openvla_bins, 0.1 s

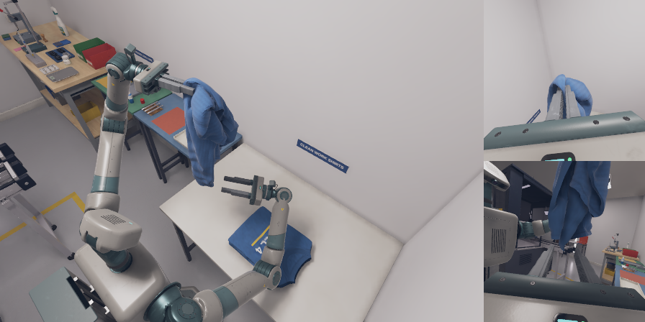R -72 102 1151, -98 -19 -1, 14 -73 67, 52. L -157 -224 825, 94 33 -13, -33 69 -64, 7. Base. Camera 1276, 0 -67 -74

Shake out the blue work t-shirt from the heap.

117 126 129 128 128 128 103 128 128 128 128 128 128 10 128 128 128
